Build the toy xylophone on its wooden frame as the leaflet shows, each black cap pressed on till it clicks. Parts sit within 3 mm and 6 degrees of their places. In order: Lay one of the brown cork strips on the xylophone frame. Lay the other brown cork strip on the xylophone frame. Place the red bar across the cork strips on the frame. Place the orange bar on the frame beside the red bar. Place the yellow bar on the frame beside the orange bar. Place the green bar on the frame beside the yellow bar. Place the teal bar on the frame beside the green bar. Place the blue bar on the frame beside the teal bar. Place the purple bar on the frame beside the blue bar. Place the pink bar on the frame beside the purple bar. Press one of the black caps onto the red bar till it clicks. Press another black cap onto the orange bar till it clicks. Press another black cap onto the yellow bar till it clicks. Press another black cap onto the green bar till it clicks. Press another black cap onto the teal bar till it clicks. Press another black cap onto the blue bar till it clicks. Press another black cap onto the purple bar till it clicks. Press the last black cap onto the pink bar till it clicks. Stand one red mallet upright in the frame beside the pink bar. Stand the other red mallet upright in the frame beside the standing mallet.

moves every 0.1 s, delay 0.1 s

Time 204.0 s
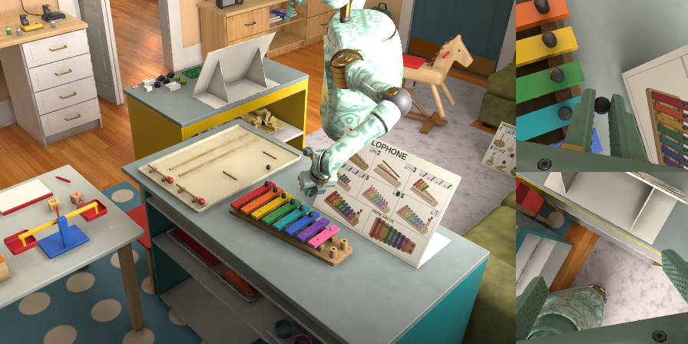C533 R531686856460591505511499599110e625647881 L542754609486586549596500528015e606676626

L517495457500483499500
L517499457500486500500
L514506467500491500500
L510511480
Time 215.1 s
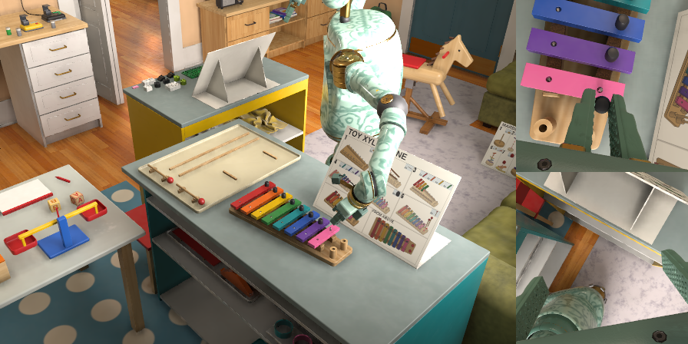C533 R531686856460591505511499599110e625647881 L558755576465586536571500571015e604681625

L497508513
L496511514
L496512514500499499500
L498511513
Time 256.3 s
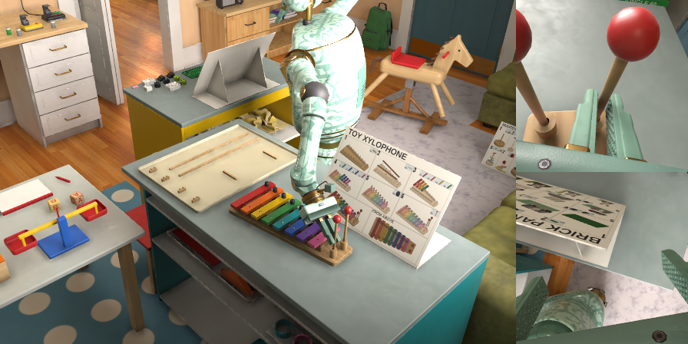C533 R526700895462591514532499595110e623663900 L556760556542556428413500450022e549685657

hold
L502500511501500500500
L496499520
L496498527500497500500
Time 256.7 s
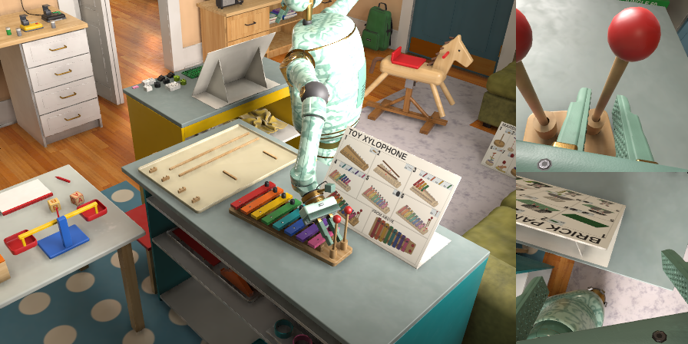C533 R526700895462591514532499595110e623663900 L556760556542556428413500450022e549685658

L502499528498492500500
L507501523498487500500
L510502517497483499500
L510502513497481499500
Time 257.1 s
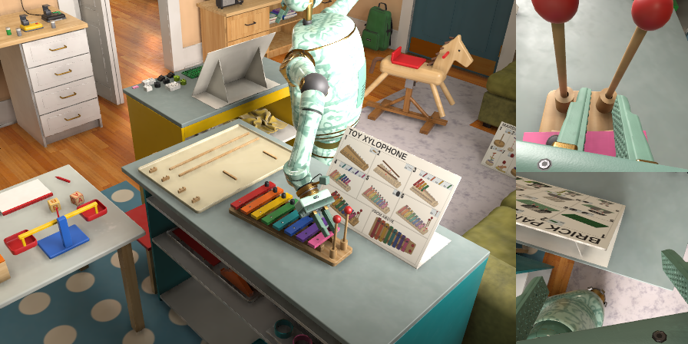C533 R526700895462591514532499595110e623663900 L554759565546555430417499444022e548678659

L510501513496481499500
L509500514497483499500
L510500516497486498500
L510500515498490498500
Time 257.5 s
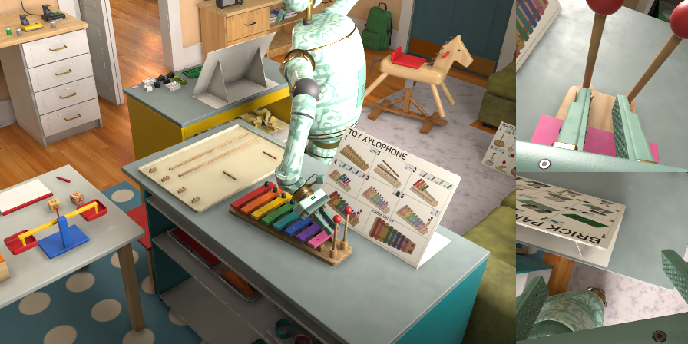C533 R526700895462591514532499595110e623663900 L557759569565551443436496423022e541682657

hold
L506500507500498500500
hold
hold
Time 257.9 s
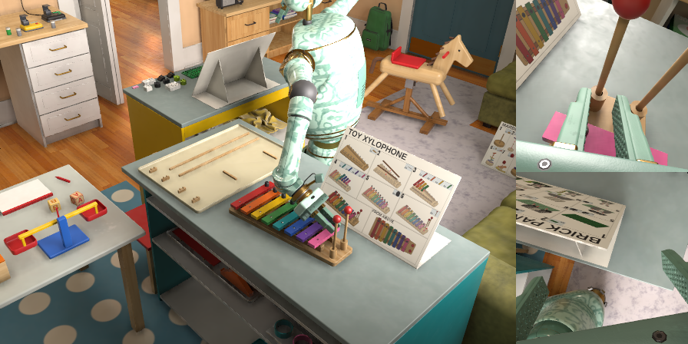C533 R526700895462591514532499595110e623663900 L559759572570549448443495418022e540683657

L509501503
L515501500
L517501498501499500500
L517500498e493527497
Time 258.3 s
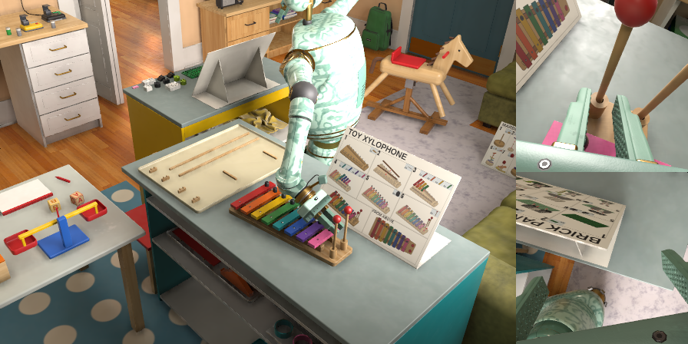C533 R526700895462591514532499595110e623663900 L562760570570549448443495418022e540685657

L515500500e497527497
L514500502e499527497
L511500505e497524497
hold
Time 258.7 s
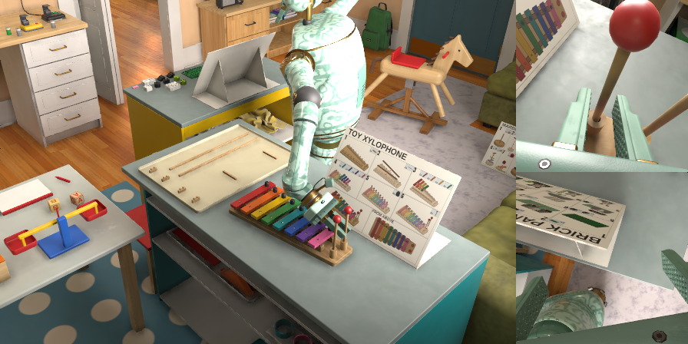C533 R526700895462591514532499595110e623663900 L566760567570549449443496418022e543689656

hold
hold
L504500508500500499478
hold
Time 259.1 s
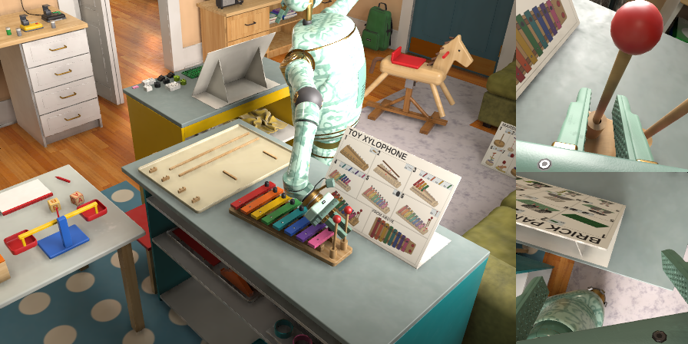C533 R526700895462591514532499595110e623663900 L567760567570549449443496418021e544689656

hold
hold
L504500509501499500500
L504500508502499500500
L504500508503499499500e492524498
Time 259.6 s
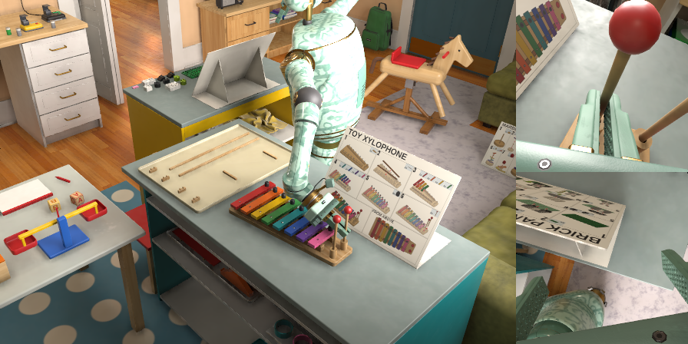C533 R526700895462591514532499595110e623663900 L566760566571548448443496418006e543690656

L503500508503500498500e494524499
L504500508503500498500e492524499
Le491522499
hold
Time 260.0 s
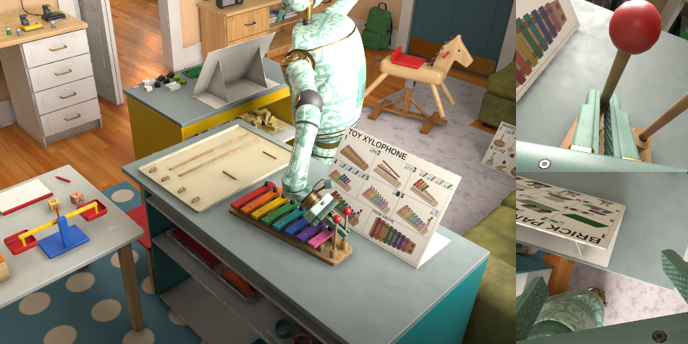C533 R526700895462591514532499595110e623663900 L566760566572549451443501418006e545692656

hold
hold
L505500509500499500510
L505500509500499500504
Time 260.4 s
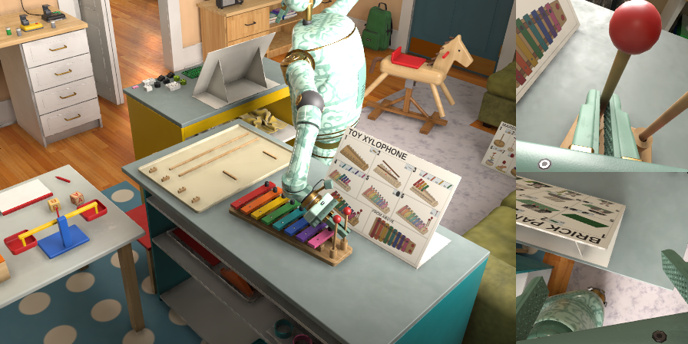C533 R526700895462591514532499595110e623663900 L566760566572549451443501418006e545693656

L504500509
hold
hold
hold
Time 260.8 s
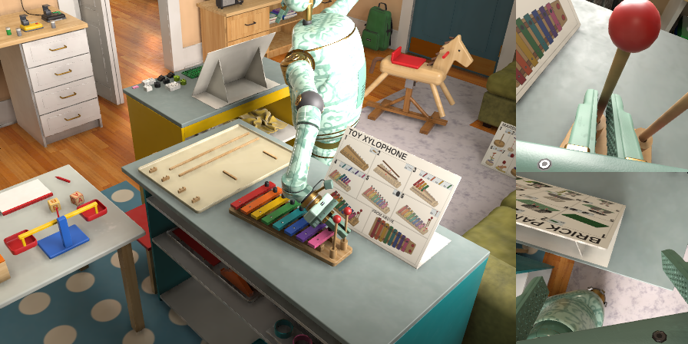C533 R526700895462591514532499595110e623663900 L566760566572549451444501417010e545693656

L504500509501500500512
hold
hold
hold
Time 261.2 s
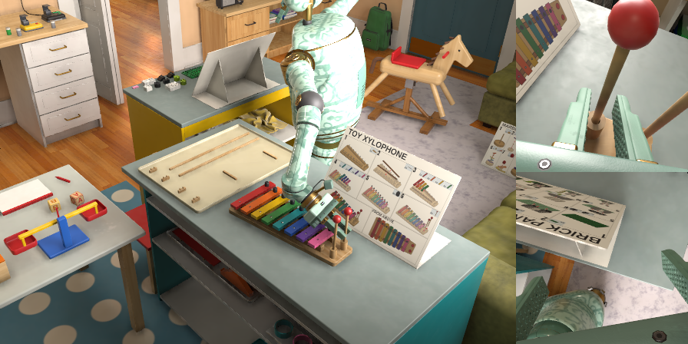C533 R526700895462591514532499595110e623663900 L566760566572549451444501417022e545693656

L501499512
L494498516500500500500
L489490518
L488479518
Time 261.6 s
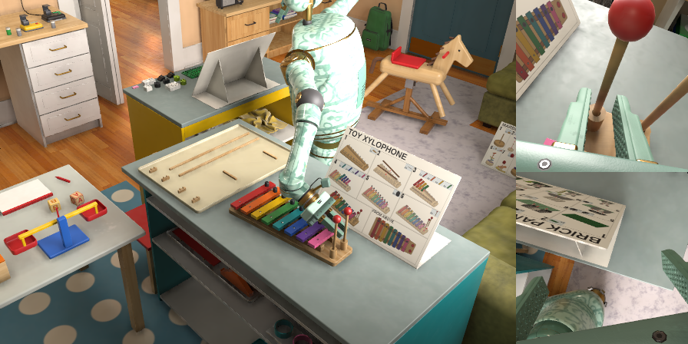C533 R526700895462591514532499595110e623663900 L563759568572549451443501418022e545691656

L492469515
L497464511
L501466508
L502473506
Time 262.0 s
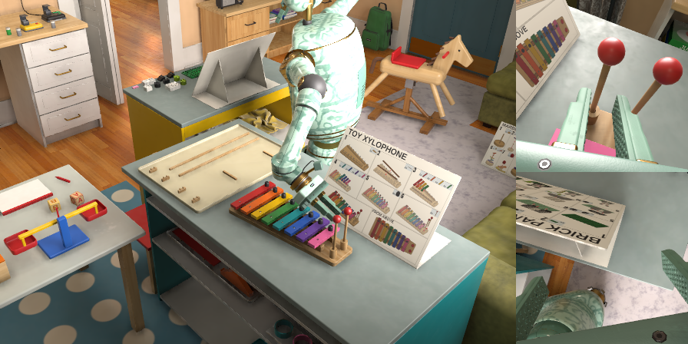C533 R526700895462591514533499595110e623663900 L558745571572549450443501418022e547679658

L503484505500500500500
L503493504
hold
hold
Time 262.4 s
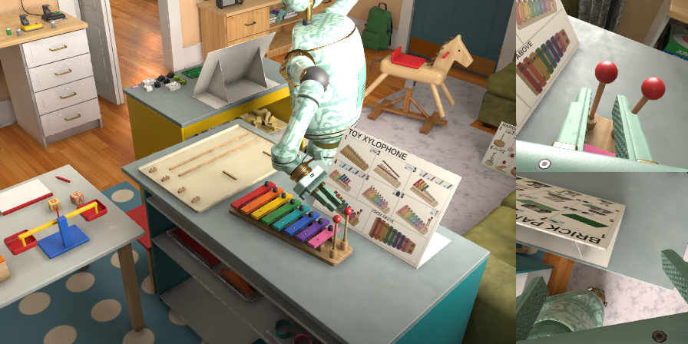C533 R526700895462591514532499595110e623663900 L558739572572549450443501418022e549673660

hold
L498496508501499502500
L491491514502500504540
L484485521505500507540
L479481525507500510540e496495501
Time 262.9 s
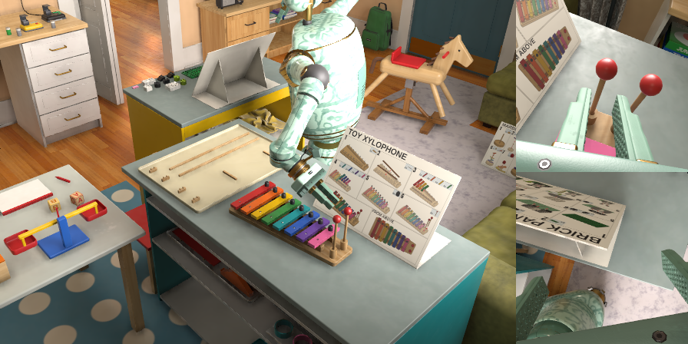C533 R526700895462591514532499595110e623663900 L555737574570552451443500418028e549670661

L476480527508500511511e496495501
L477480526507500511500
L481484522506499508500
L487488516504499505500
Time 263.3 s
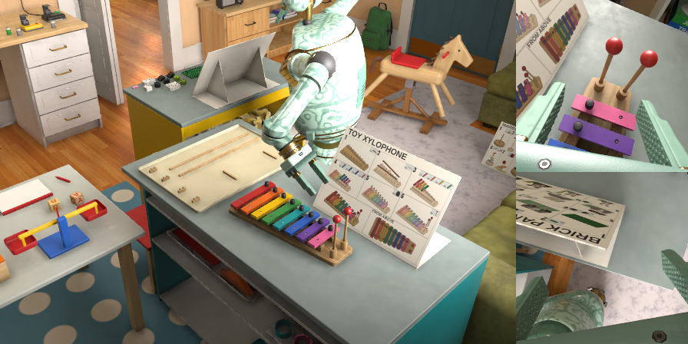C533 R526700895462591515533499595110e623663900 L545729585562566457442500418070e555662666

L494495509
L500498504
hold
hold
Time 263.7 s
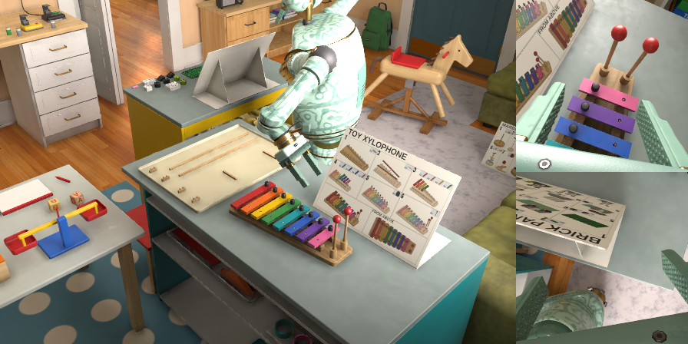C533 R526700895462591514532499595110e623663900 L541726589559570459443501418070e555659668

L502500502
hold
hold
hold
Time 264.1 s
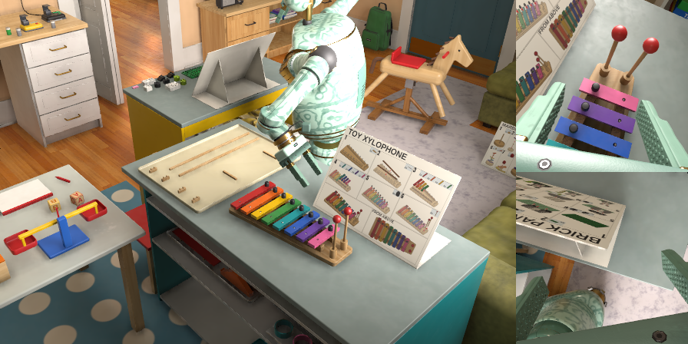C533 R526700895462591514532499595110e623663900 L541726589559570460443501418070e555659668

hold
hold
hold
hold
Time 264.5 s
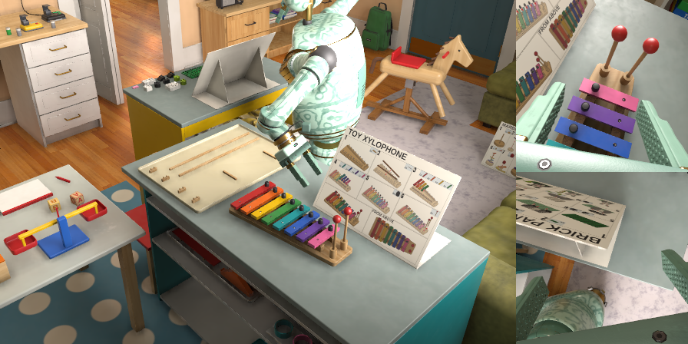C533 R526700895462591514532499595110e623663900 L541726589559570460443501418070e555659668

done
